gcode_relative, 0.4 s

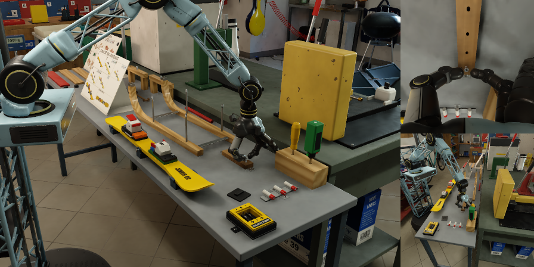R 814 -15 33, 1 0 -100, 92 40 1, 13, tips 0 -20 158, 30 122 160, 0 17 161, -30 124 157. Base. Camera 432 -1310 722, 14 91 -40, 99 -16 0

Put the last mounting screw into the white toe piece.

G91 G1 X0.0 Y0.0 Z0.0 A0.0 B0.0 C0.0 S0.0
M100 (thumb) 0.0 3.7 0.0
M100 (middle) 0.0 -5.7 0.1
